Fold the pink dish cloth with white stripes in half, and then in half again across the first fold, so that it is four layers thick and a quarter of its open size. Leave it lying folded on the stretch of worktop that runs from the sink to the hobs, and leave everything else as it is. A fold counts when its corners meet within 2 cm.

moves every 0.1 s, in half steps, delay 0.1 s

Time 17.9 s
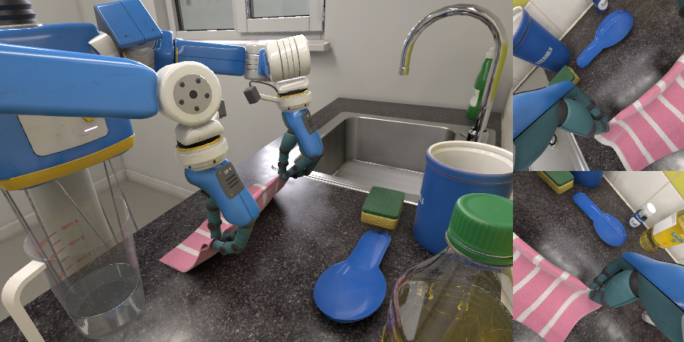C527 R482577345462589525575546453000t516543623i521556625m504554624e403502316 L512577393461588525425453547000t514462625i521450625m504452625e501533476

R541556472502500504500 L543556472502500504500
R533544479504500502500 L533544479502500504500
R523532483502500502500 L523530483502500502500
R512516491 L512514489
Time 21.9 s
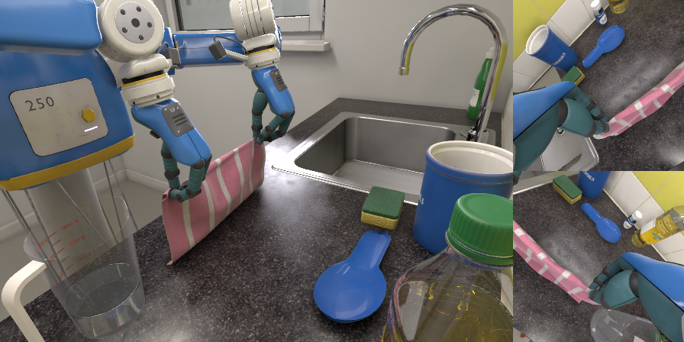C527 R466558356465591523577542452000t516543623i521556625m504554624e392489313 L499558402464591523423458548000t514462625i521450625m504452625e500524484

R492502502 L494502502
R490508504 L492506504
R494514500 L494514502
R504518496 L504518496
R519524485 L517524485
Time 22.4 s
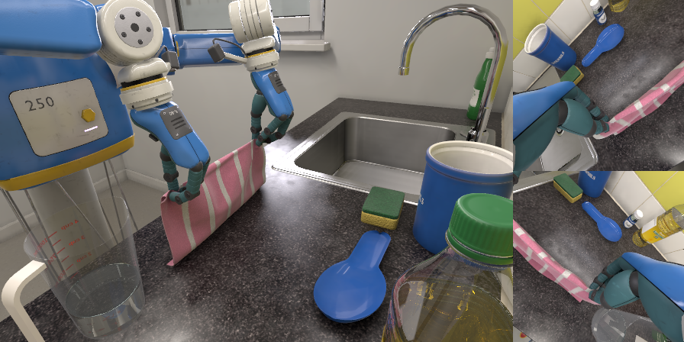C527 R465559356465591523577542452000t516543623i521556625m504554624e392490313 L498559402464591522423458548000t514462625i521450625m504452625e500525485

R535530476 L533528477
R545538468 L543538470
R549548466 L547548468
R551558466 L547556468
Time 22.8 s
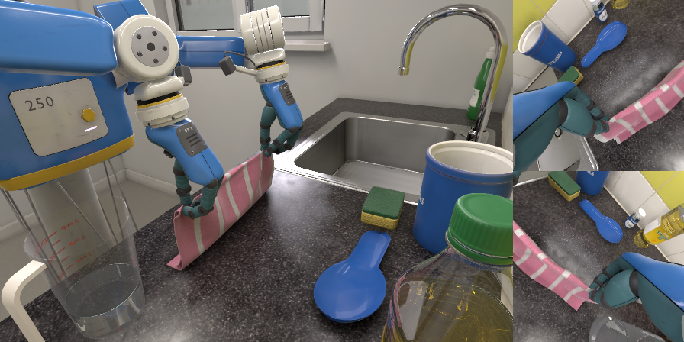C527 R471565352464591523577542452000t516543623i521556625m504554624e396494313 L504565399464590523423457548000t514462625i521450625m504452625e501528482

R551562466 L549562468
R551566468 L547566470
R545566470 L543566472
R537560474 L533558477
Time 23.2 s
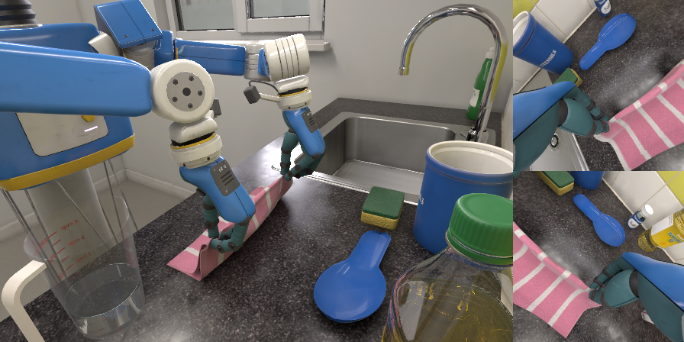C527 R481577346464590523577543452000t516543623i521556625m504554624e402503316 L513577393464590523423457548000t514462625i521450625m504452625e501534476

R527548481 L525548483
R515532487 L516532489
R508520494 L508522492
R502508496 L502508496
